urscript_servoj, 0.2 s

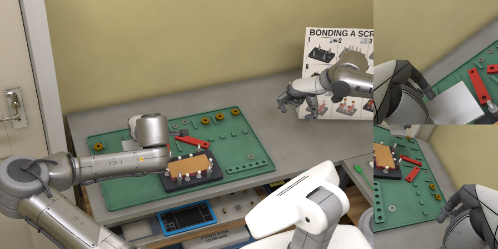R joints 93 89 -89 116 106 -44 -2, 611 -325 998, 0 0 -100, 71 71 0, 35, tips 14 15 125, 16 86 127, 7 47 80, -11 43 71. L joints 87 59 -87 124 45 -74 95, 656 126 955, 12 0 -99, -99 -1 -12, 32, tips 14 -16 126, 17 -80 125, 7 -48 68, -11 -46 60. Torso joints 626. Base. Camera -352 407 2049, 67 -27 -69, -33 -94 5
servoj([1.6288, 1.5601, -1.5621, 2.0307, 1.8504, -0.7613, -0.0332]) # right
rq_move(168) # right
set_thumb([0.014, 0.015, 0.125]) # right
set_index([0.016, 0.086, 0.127]) # right
set_middle([0.007, 0.047, 0.080]) # right
set_ring([-0.011, 0.043, 0.071]) # right
servoj([1.5154, 1.0305, -1.5214, 2.1669, 0.7884, -1.2860, 1.6642]) # left
rq_move(177) # left
set_thumb([0.014, -0.016, 0.126]) # left
set_index([0.017, -0.080, 0.125]) # left
set_middle([0.007, -0.048, 0.068]) # left
set_ring([-0.011, -0.046, 0.060]) # left
set_torso([0.626])
set_base([0.000, 0.000, 0.0000])

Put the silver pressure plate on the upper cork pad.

servoj([1.6279, 1.5608, -1.5625, 2.0319, 1.8493, -0.7596, -0.0327]) # right
set_thumb([0.014, 0.016, 0.126]) # right
servoj([1.5723, 0.9137, -1.5116, 2.1701, 0.8824, -1.3720, 1.7339]) # left
rq_move(215) # left
set_thumb([0.015, -0.046, 0.117]) # left
set_index([0.020, -0.058, 0.118]) # left
set_base([0.000, 0.000, 0.0003])
